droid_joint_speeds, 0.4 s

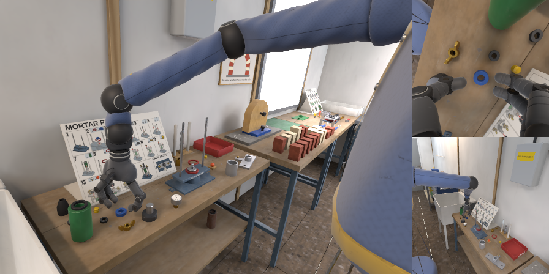R joints 84 10 -117 83 -62 -3 141, 756 57 31, 0 0 -100, 92 39 0, 53, tips 0 -39 163, 15 37 164, -15 37 164. Torso joints 806. Base. Camera 149 401 528, 59 -74 -33, -76 -65 9

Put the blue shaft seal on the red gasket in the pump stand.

[-0.02, -0.01, 0.00, -0.03, 0.01, -0.01, -0.01, 0.73, 0.000, 0.015, -0.011, 0.000, -0.013, -0.008, 0.000, -0.012, -0.008, 0.000, 0.000, 0.000, 0.000]
